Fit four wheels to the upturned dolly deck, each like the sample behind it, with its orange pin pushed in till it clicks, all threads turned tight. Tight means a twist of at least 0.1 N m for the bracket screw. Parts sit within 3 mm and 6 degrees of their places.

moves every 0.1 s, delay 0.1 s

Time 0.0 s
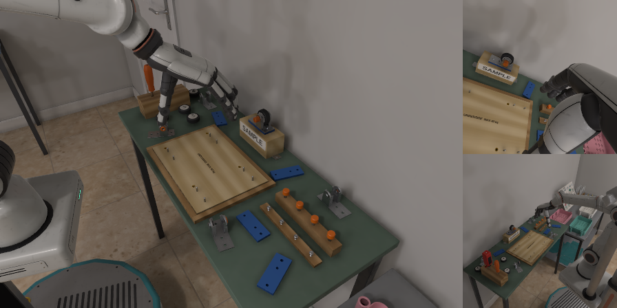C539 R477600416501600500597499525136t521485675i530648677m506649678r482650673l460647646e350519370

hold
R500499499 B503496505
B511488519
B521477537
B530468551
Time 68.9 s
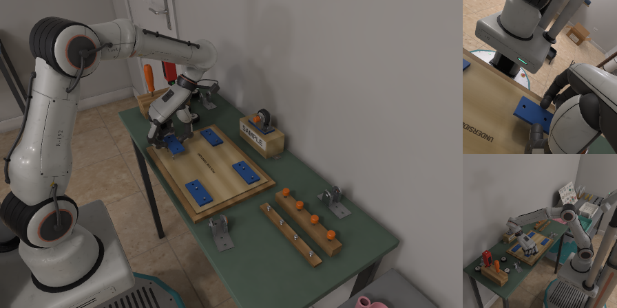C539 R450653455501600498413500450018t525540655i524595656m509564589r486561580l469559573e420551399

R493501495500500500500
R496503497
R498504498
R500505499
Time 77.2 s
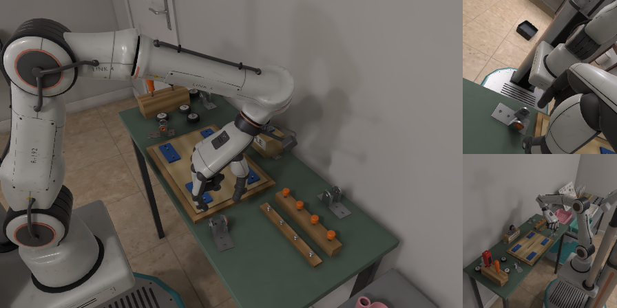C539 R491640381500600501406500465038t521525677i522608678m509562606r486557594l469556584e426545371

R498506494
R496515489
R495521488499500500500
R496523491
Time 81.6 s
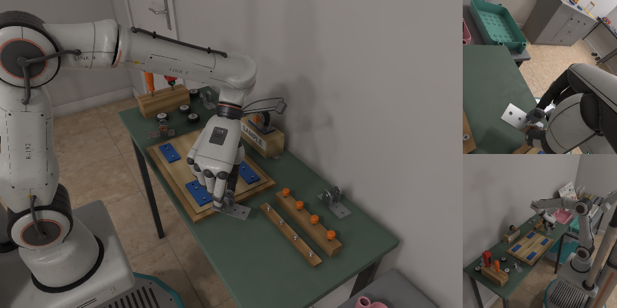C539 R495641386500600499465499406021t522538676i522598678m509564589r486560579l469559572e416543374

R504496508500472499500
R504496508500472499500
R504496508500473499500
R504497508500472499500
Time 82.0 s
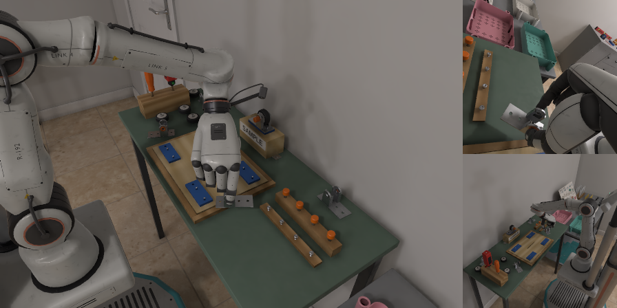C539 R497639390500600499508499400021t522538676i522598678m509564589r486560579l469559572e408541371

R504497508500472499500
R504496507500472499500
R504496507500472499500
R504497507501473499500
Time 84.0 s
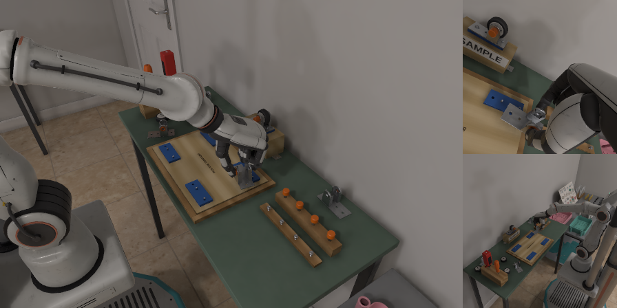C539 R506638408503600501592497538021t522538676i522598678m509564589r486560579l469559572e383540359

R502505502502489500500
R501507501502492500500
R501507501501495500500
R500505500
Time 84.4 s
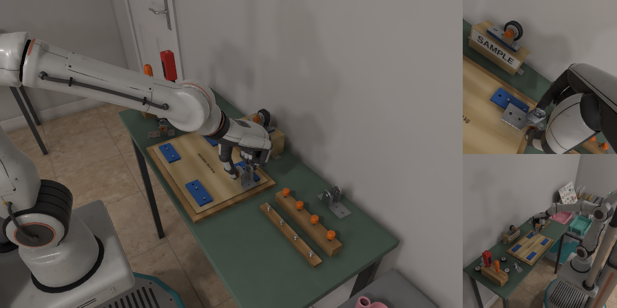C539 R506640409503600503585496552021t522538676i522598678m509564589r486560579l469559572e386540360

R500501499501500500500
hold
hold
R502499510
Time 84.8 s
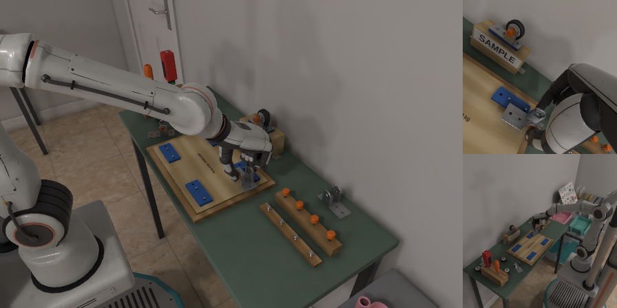C539 R507641409503600503585496553021t522538676i522598678m509564589r486560579l469559572e387540361

R504500519499500500500
R505501522498500501500
R505500522
R504499518500501500500
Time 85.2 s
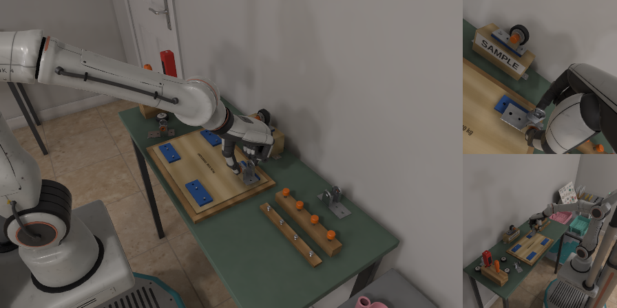C539 R508642417502600501585498553021t522538676i522598678m509564589r486560579l469559572e391539362

R503500512
R502501508
R501502505
R500503503
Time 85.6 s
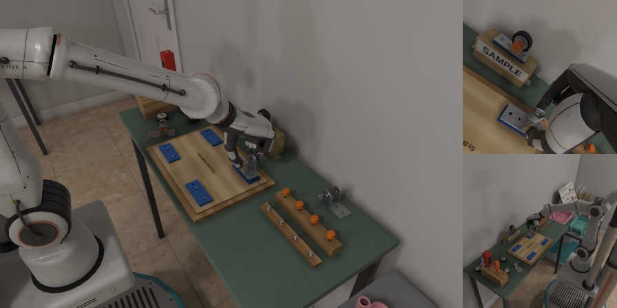C539 R509642422502600501585498552021t522538676i522598678m509564589r486560579l469559572e395539363

R500503501
R499504499
R499505499
R500505499
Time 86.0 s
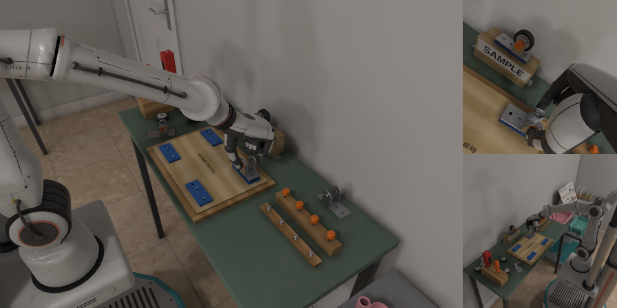C539 R509644423502600502585498552021t522538676i522598678m509564589r486560579l469559572e396539363

R500504500
R500503500
hold
R499500499
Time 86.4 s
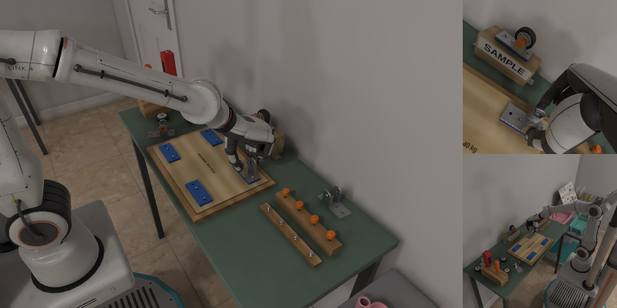C539 R510646423502600502585498552021t522538676i522597678m509564589r486560579l469559572e397539364

hold
Rt502518496i502482496
R500499499t501506499i501494499
Rt500499500i500501500
R500498500t500499500i500501500
R500497500t500499500i500501500
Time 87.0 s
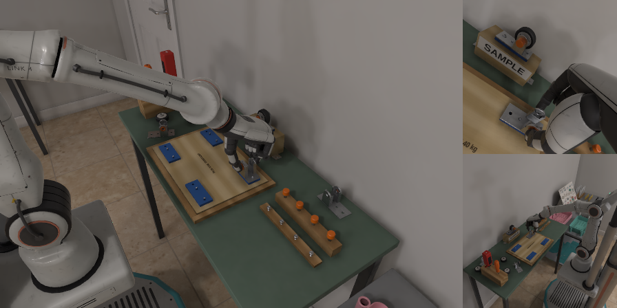C539 R509646423502600502585497552023t522536677i522599678m509564589r486560579l469559572e396539364

R500493500t500498500i500502500
R500487499t500493500i500505500m500499503r500499502l500499502
R500482499500501500500t500491500i500508500m500499508r500496504l500499504
R503480497500503500500t500494500i500504500m500499508r500498508l500499505
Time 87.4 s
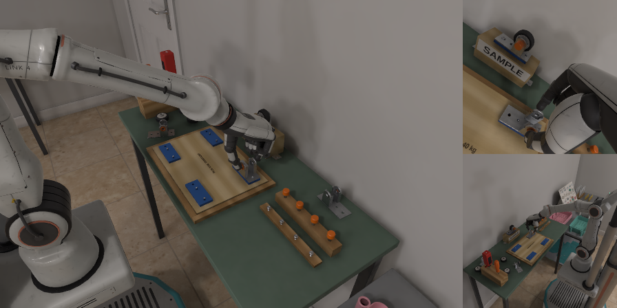C539 R510643423502600502585497552029t522533677i522602678m509564589r486560580l469559573e395539363

R512484492502509500500m500500509r500499506l502496505
R520489487503515499500m500499508r500500504l501497505
R523494485504518499500m500499507r500500503l500500504
R524497484504520499500r500500503l500501504
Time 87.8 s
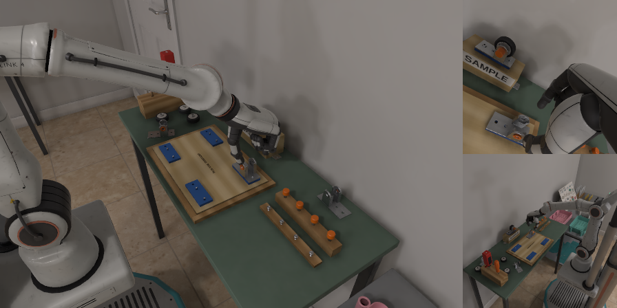C539 R514636420503600504591496540036t522527677i522606678m509562601r486557588l470555580e394539363

R523501485504520498500r500500503l501500503
R521501487504519498500r500500503
R518502487503518498500r500500503l501499501
R518502487503519498500l500500501
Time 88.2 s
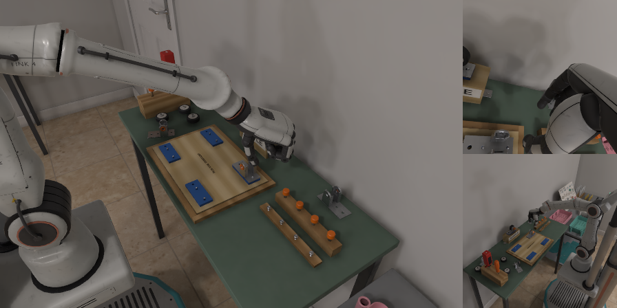C539 R525636415505599511599493511036t522527677i522606678m509562605r486557592l470556584e399539364

R519502487504521498500
R521502487504522498500
R522503486504523498500
R523504485504525497500
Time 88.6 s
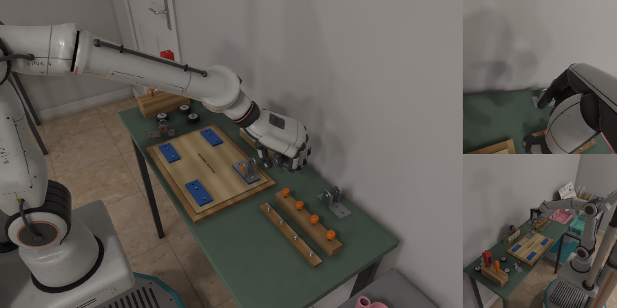C539 R534637410511598515598493480036t522527677i522606678m509562605r486557594l470555585e404540366

R524505484505526497500
R525505484505526498500
R526505483505527498500
R526505484505526498500
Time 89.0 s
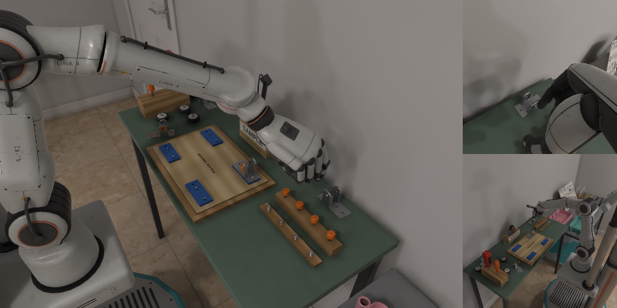C539 R545638403519596518583494444036t522527677i522606678m509562605r486557594l470556585e414542370

R527506483505525498500
R527507483504523498500
R523506486503517499500
R516504490502511499500
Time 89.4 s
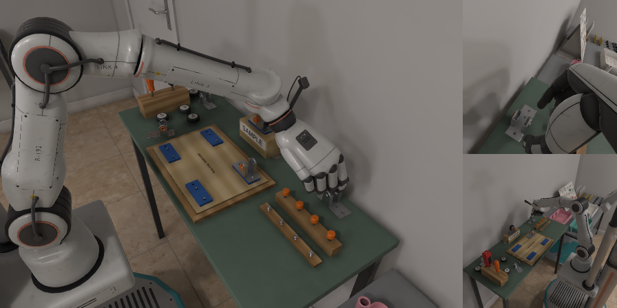C539 R558641396528594518556499417036t522527677i522606678m509562605r486557594l470556585e427547375

R508501495501506499500
hold
R499499500
hold
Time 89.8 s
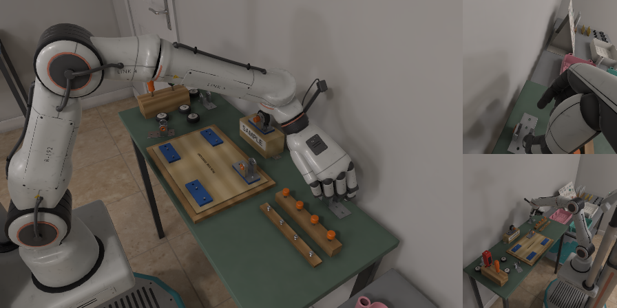C539 R563642394530594517547501412036t522527677i522606678m509562605r486557594l470556585e432549376

R499501500t500503500i500497500
R497506504499500500500t500504500
R495514508t501513498i501488498m500500497r500500497l501500497
R494520509t500502500i500498500m499500500r499500500l501500500
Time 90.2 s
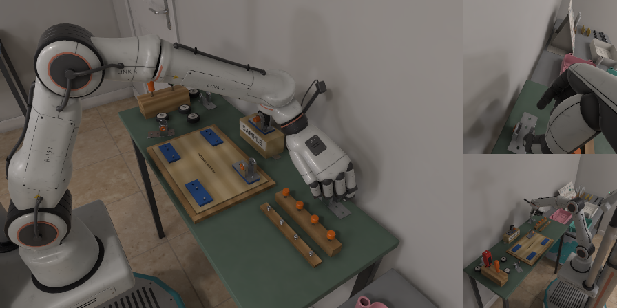C539 R563643394530594516547500412032t522529677i522604678m509562605r486557594l470556585e433549377

R495522506t500509498i500491498m500500498r500500498l500500498
R497519503t499495501i499504501m500500502r500500502l500500501
R499512500l500500501
R499505499
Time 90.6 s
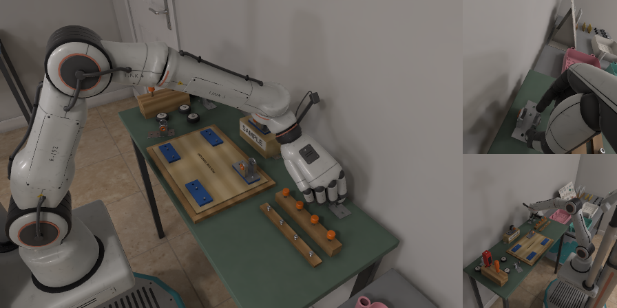C539 R561653397530594516547500412021t522537676i522597677m509561603r486557592l470556583e435551379

hold
hold
hold
Rt500506500i500495500
hold
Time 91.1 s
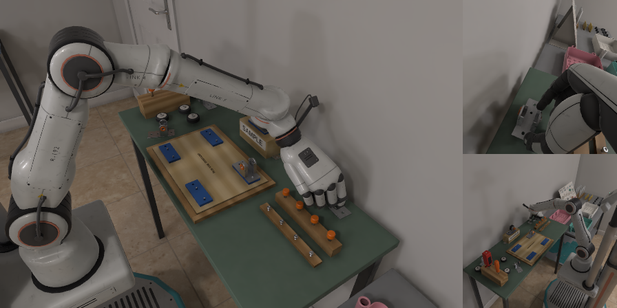C539 R561654397530594516547500412029t521531677i522602678m509562605r486557594l470556585e435551379

Rt500506500i500495500
Rt500505500i500495500
Rt500504500i500495500
Rt500504500i500495500
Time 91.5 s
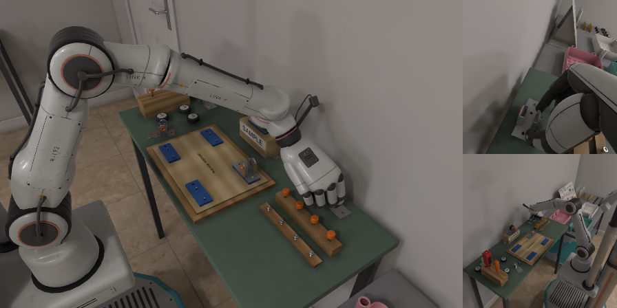C539 R561654397530594516547500412018t522539677i522595678m509562605r486557594l470556585e435551379

Rt500504500i500495500
Rt500504500i500494500
Rt500504500i500494500
Rt500501499i500498499
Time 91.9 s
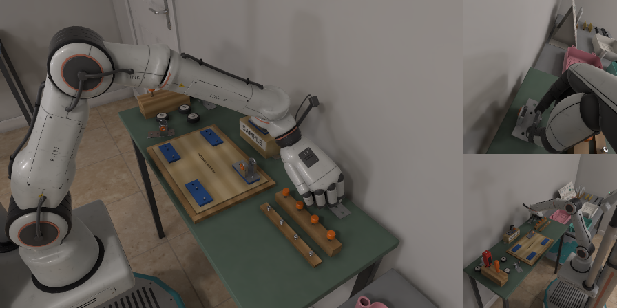C539 R561654397530594516547500412011t522543677i522590679m509562605r486557594l470556585e435551379

Rt500512497i501488496m500500498r500500498l500500498
Rt501523493i503478492m500499495r500500496l501500496
Rt503530489i505472489r500500496l501501496
Rt503529490m500500495r500500496l501501496
R499497500t503529490i505471489m500500495r500500496l501501496
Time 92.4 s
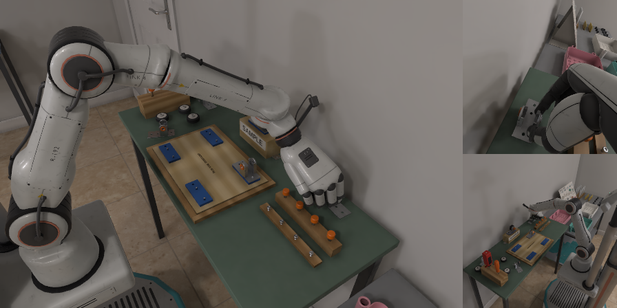C539 R561654397530594516547500412008t521545676i522588678m509561601r486557590l470556581e435551379

R499494500m500500496r500501496
R499489500m500500496r500501496l500501497
R500485499t504529490m500500496r500501496l500501497
R500483499
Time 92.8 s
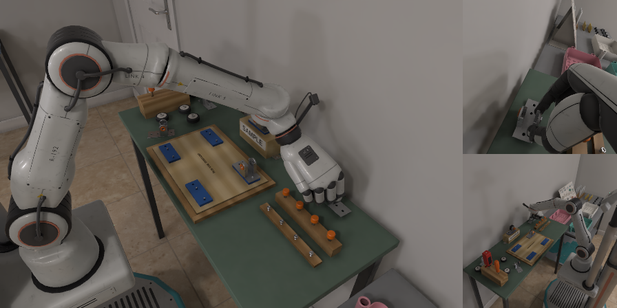C539 R561652397530594516547500412008t521545676i522588678m509561596r486558585l470557577e435551379

R499484500m500501496r499501497l500501497
R499489500
R499494500m500501497r499502498l500501498
Rm500502498r500502498l500501499
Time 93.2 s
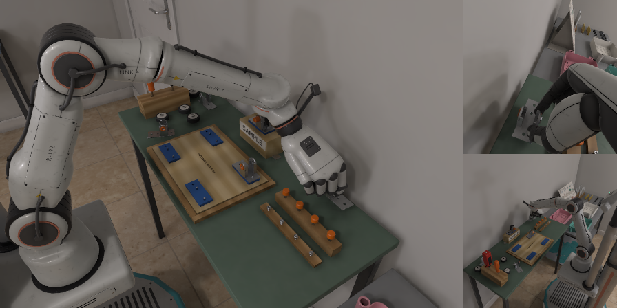C539 R561646397530594516547500412008t521545676i522588678m509562591r486558581l469559573e433550378

hold
hold
R493495502500497500500
R486490506500492500500
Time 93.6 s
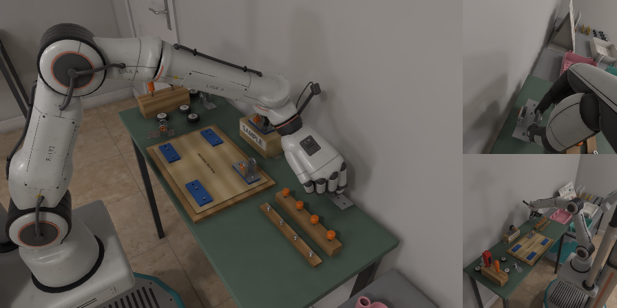C539 R561646398530594516548500412009t521545676i522588678m509564589r486560580l469560572e433550378

R477485511500486499500
R471483514500482500500
R468482515500479500500
R468483515501476500500
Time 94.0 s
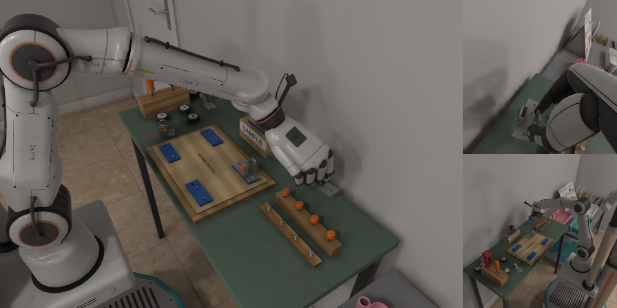C539 R550639403526594522566499425009t521545676i522588678m509564589r486560580l469560572e421544374

R468484515501475501500
R470486514501476501500
R474488513501477501500
R478490511501480501500
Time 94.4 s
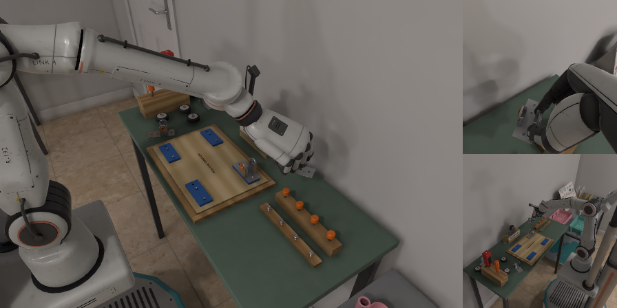C539 R535633410517594530589499454009t521545676i522588678m509564589r486560580l469560572e404540367

R480492510501482501500
R481493509502483501500
R484493508502484500500
R485494508501484500500
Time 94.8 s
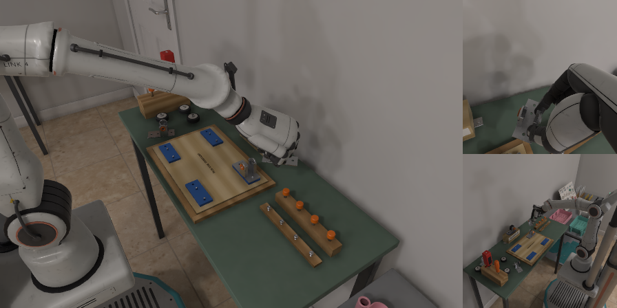C539 R526630414508594533598499479009t521545676i522588678m509564589r486560580l469560572e396539363

R485495509501485501500
R484496509501485501500
R484495509501484501500
R483495509501483501500
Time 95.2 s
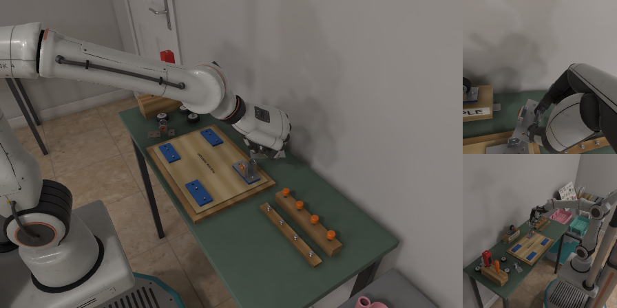C539 R519628418500594534600499503009t521545676i522588678m509564589r486560580l469560572e392539362

R482495510502482501500
R480495512502480501500
R478495514501477501500
R476496514501475500500
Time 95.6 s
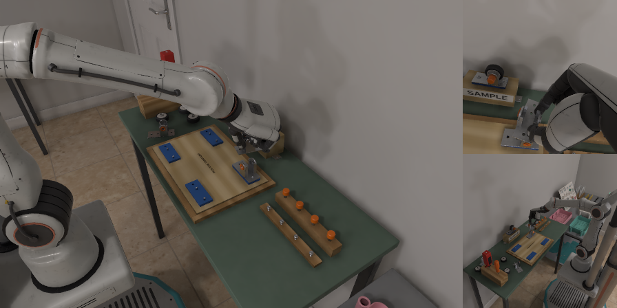C539 R510627422490594533595500531009t521545676i522588678m509564589r486560580l469560572e390539362

R474497515502474501500
R473497516502473502500
R473497517502473502500
R473498517502473501500
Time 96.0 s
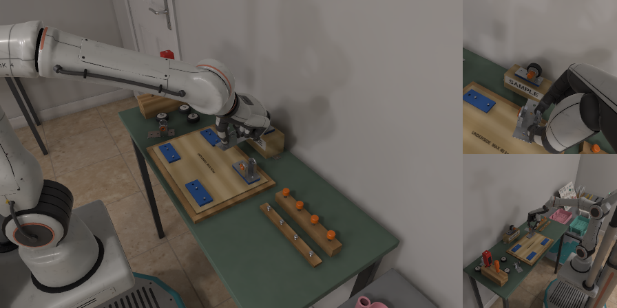C539 R497626429478594526576500565009t521545676i522588678m509564589r486560580l469560572e393539362

R472498517501473501500
R471498517501473502500
R471498518501473502500t505529490i504472490r499501499
R471499518501473502500
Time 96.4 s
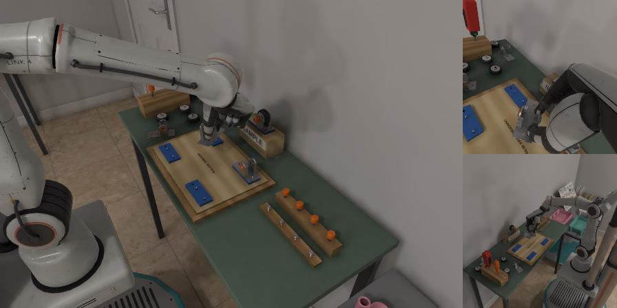C539 R484625435470594515544500590009t521545676i522588678m509564589r486560580l469560572e398539364

R470500518501474502500
R469501519501474502500
R467502520500474502500
R468504519500475502500
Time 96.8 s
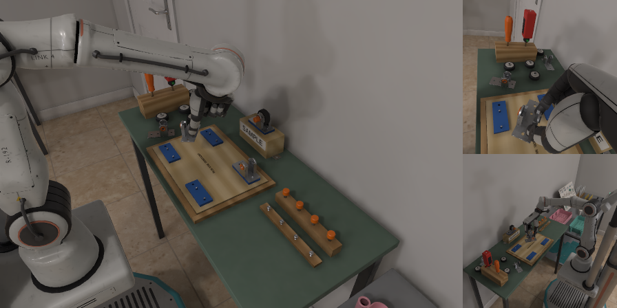C539 R470626442466594502505500600009t523545676i522588678m509564589r485561579l469560572e404540367

R467510519500475503500
R468516519501476503500
R474525515501478502500
R481530511500480501500
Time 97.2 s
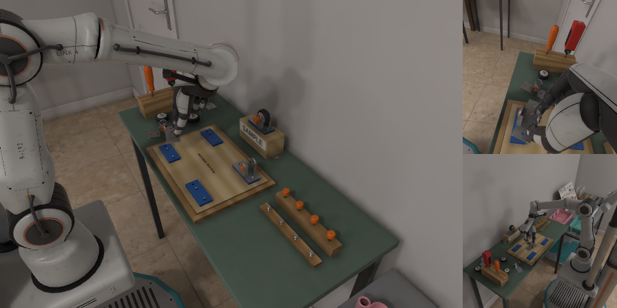C539 R456632450467594488468500595009t523545676i522588678m509564589r485561579l469560572e410541372

R490528506500486502500
R496521502501492501500
R499511499501497501500
R499503499t502529490
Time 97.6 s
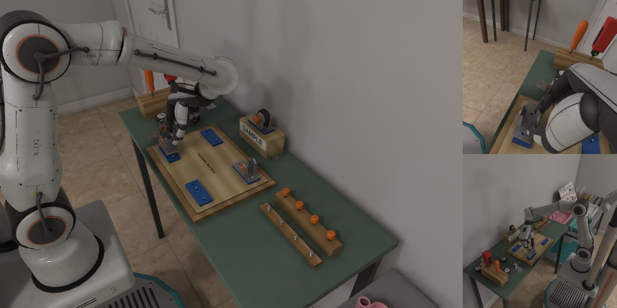C539 R452643452469593482451500587009t523545676i522588678m509564589r485561579l469560572e417544380

hold
hold
R501501500501498500500
R501503500502496501500
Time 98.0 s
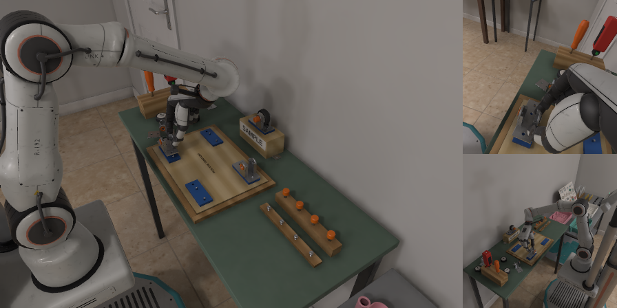C539 R452644452468593482450500587009t522545676i522588678m509564589r485561579l469560572e418544380

R501504500502496501500
R500503499
R500503499501499500500
R500504499
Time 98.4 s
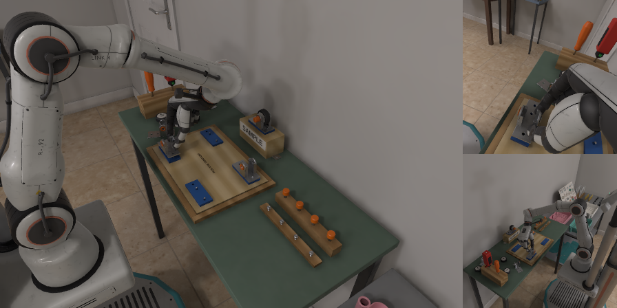C539 R452645452468593483446497584009t522545676i522588678m509564589r485561579l469560572e420545381

R500504499
R499504499
R499504499
R499504499
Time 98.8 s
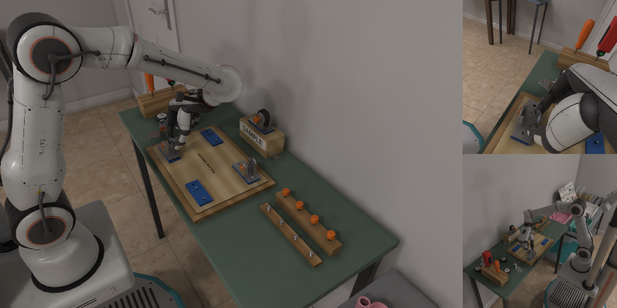C539 R452648452468593483446497584009t522545676i522588678m509564589r485561579l469560572e421546382

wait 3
Rt502522493i504478492
R500499499t500507498i501492498
R500498499t500499500i500501500
R500497499t500499500i500501500
